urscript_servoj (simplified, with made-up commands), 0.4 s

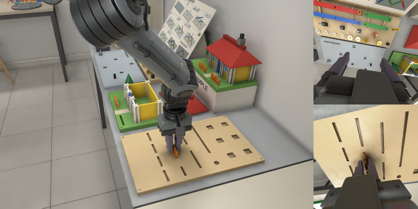R joints 0 49 -50 84 -37 -36 -5, 240 -343 23, 0 0 -100, 100 0 0, 17. L joints -22 -1 5 117 6 -94 -11, 300 280 196, 0 0 -100, 0 -100 0, 94. Torso joints 687. Base. Camera 2 -941 611, 24 80 -55, 95 -30 -1
right: servoj([-0.0056, 0.8550, -0.8749, 1.4724, -0.6411, -0.6358, -0.0850])
right: rq_move(208)
left: servoj([-0.3912, -0.0258, 0.0831, 2.0336, 0.1093, -1.6421, -0.1957])
left: rq_move(0)
set_torso([0.687])
set_base([0.000, 0.000, 0.0000])

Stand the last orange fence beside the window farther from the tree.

right: rq_move(254)
